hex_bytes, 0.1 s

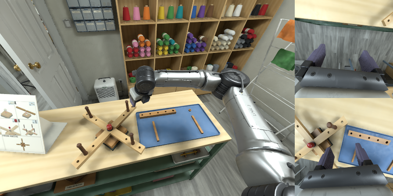R -42 406 430, -20 93 30, 83 0 56, 60. L -504 364 13, -3 96 28, 99 -1 13, 94. Base. Camera 1469, 0 67 74, 100 0 0

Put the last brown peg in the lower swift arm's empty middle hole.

7F081D7C08008008005B9800800800800800800000800800800
